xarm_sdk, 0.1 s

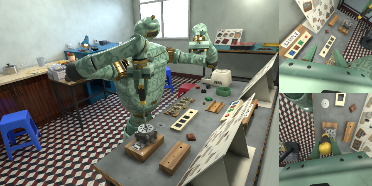R 399 -317 271, 0 0 -100, 92 40 0, 32. L 436 92 326, 33 -58 -75, -87 -49 0, 56. Base. Camera 954 -807 581, -70 60 -39, 67 73 -8
right.set_servo_cartesian([398.7, -317.4, 271.2, 180.0, 0.3, 113.7])
right.set_gripper_position(250)
left.set_servo_cartesian([436.4, 91.6, 325.8, -179.9, -41.6, -60.5])
left.set_gripper_position(431)
base.move(0.0, 0.0, 0.0)

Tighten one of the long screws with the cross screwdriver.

right.set_servo_cartesian([398.6, -316.6, 267.7, 179.8, 0.7, 92.7])
right.set_gripper_position(173)
left.set_servo_cartesian([436.5, 91.8, 325.8, -179.9, -41.6, -60.4])
